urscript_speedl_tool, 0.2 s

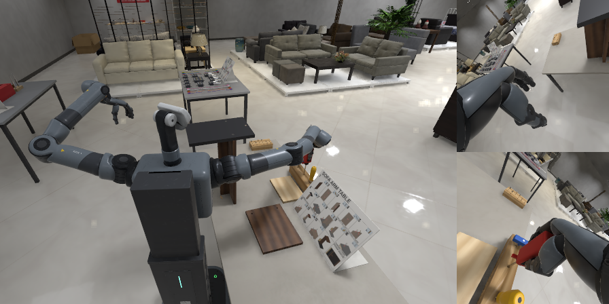R 487 848 1219, 1 100 5, -7 -5 100, 35, tips 12 20 123, 26 70 125, 6 74 126, -14 63 121. L -577 547 1157, -1 100 -1, -54 -1 -84, 73, tips 17 -2 124, 28 -91 125, 6 -91 125, -17 -91 121. Base. Camera 1799, -1 56 83, 100 1 0

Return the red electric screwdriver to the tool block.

speedl(in_tool([0.000, -0.002, 0.014, 0.00, 0.00, 0.00]), a=5) # right
rq_move(202) # right
set_thumb([0.006, -0.001, 0.001]) # right
set_index([0.000, 0.000, 0.000]) # right
set_middle([0.000, 0.000, 0.000]) # right
set_ring([0.000, 0.000, 0.000]) # right
speedl(in_tool([0.000, 0.000, 0.000, 0.00, 0.00, 0.00]), a=5) # left
rq_move(64) # left
set_thumb([0.000, 0.000, 0.000]) # left
set_index([0.000, 0.000, 0.000]) # left
set_middle([0.000, 0.000, 0.000]) # left
set_ring([0.000, 0.000, 0.000]) # left
set_base([0.000, 0.000, 0.00])
